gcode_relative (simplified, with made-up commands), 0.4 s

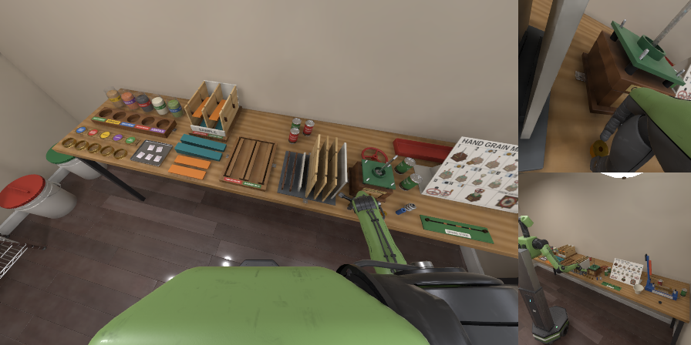R 427 -444 20, -1 0 -100, 69 -73 0, 14, tips 15 26 124, 16 65 126, 6 45 62, -10 44 55. Base. Head 0 58. Camera 119 -1 803, 53 0 -85, 0 -100 0

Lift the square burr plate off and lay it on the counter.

G91 G1 X-0.1 Y-0.6 Z31.8 A0.0 B0.0 C-4.7 S23.5
M100 (thumb) 0.0 -4.2 0.0
M100 (index) -1.0 5.8 -0.1
M100 (middle) 0.0 -0.5 8.4
M100 (ring) 0.1 -3.5 9.3
